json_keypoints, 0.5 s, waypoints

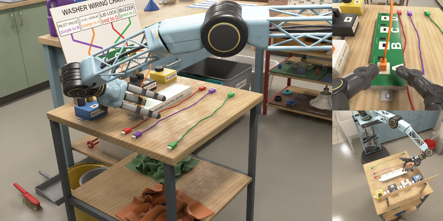R 902 132 68, -7 -84 -53, -100 9 0, 29, tips 0 -27 176, 30 121 160, 0 25 178, -30 123 159. Base. Camera 40 1140 619, 53 -74 -41, -82 -57 -5
{"arm": {"points": [910.7, 233.1, 131.2, 926.2, 129.6, 67.6, 877.7, 133.9, 67.5], "thumb": [0.0, -27.3, 175.9], "index": [30.3, 121.0, 160.3], "middle": [0.0, 24.7, 178.1], "ring": [-30.3, 123.0, 158.6]}, "base": [0.0, 0.0, 0.000]}

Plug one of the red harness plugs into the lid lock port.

{"arm": {"points": [846.9, 229.5, 172.6, 861.6, 128.1, 105.7, 813.5, 132.5, 105.8], "thumb": [0.0, -27.6, 175.8], "index": [30.3, 126.1, 156.3], "middle": [0.0, 25.4, 178.0], "ring": [-30.3, 124.9, 156.7]}}
